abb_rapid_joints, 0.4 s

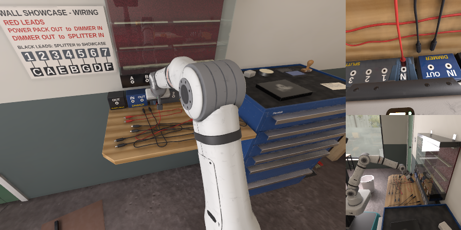R joints -14 24 91 -7 29 11, 723 148 50, 58 8 -81, -13 99 0, 12. Torso joints 283. Base. Camera 11 140 480, 80 -9 -59, -11 -99 0
MoveAbsJ [-13.7,24.1,91.0,-7.2,29.4,11.5], vmax, fine, tool0;
g_MoveTo 11.7;
Set_torso [283.1];
Set_base [0.0,0.0,0.0];

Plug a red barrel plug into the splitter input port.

MoveAbsJ [-13.5,25.8,88.1,-6.6,30.5,10.7], vmax, fine, tool0;
g_MoveTo 0.3;
Set_base [-0.1,0.0,0.0];
